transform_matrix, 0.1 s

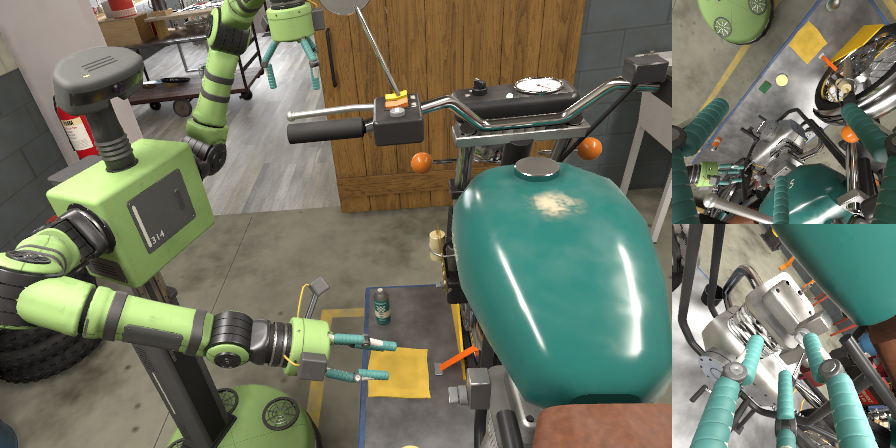R 697 -151 1146, 78 49 -38, 42 3 91, 42. L 404 213 1439, 0 0 -100, 0 100 0, 102. Camera 922 -579 1714, -44 71 -55, 89 44 -14
right matrix: -0.454 0.424 0.784 0.697 0.872 0.031 0.488 -0.151 0.183 0.905 -0.383 1.146; gripper: 0.042
left matrix: -1.000 0.000 0.001 0.404 0.000 1.000 -0.001 0.213 -0.001 -0.001 -1.000 1.439; gripper: 0.102

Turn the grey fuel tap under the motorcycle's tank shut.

right matrix: -0.379 0.353 0.856 0.713 0.878 -0.154 0.452 -0.154 0.292 0.923 -0.251 1.129
left matrix: -1.000 -0.001 0.001 0.404 -0.001 1.000 -0.001 0.213 -0.001 -0.001 -1.000 1.439
